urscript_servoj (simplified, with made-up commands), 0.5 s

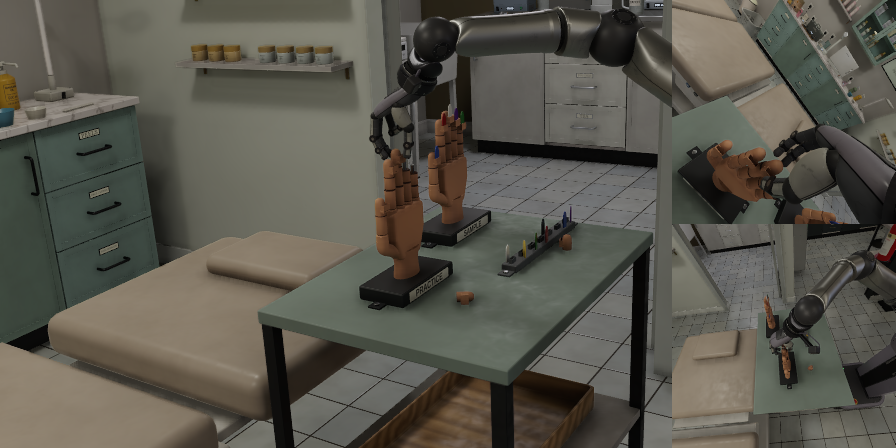R joints 123 17 69 70 -82 -71 50, 603 -10 1108, -9 -2 -100, 100 1 -9, 26, tips 13 18 105, 20 57 105, 2 56 105, -8 35 48. Torso joints 754. Base. Camera -180 1204 1468, 57 -76 -31, -81 -58 -8
servoj([2.1489, 0.3009, 1.1974, 1.2247, -1.4331, -1.2462, 0.8791])
rq_move(173)
set_thumb([0.013, 0.018, 0.105])
set_index([0.020, 0.057, 0.105])
set_middle([0.002, 0.056, 0.105])
set_ring([-0.008, 0.035, 0.048])
set_torso([0.754])
set_base([0.000, 0.000, 0.0000])

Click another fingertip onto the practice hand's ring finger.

servoj([2.2666, 0.4481, 1.1567, 1.4343, -1.4728, -1.3529, 1.1286])
rq_move(142)
set_thumb([0.013, 0.014, 0.104])
set_index([0.020, 0.063, 0.106])
set_middle([0.004, 0.063, 0.105])
set_ring([-0.008, 0.033, 0.055])
set_base([0.000, 0.000, -0.0005])
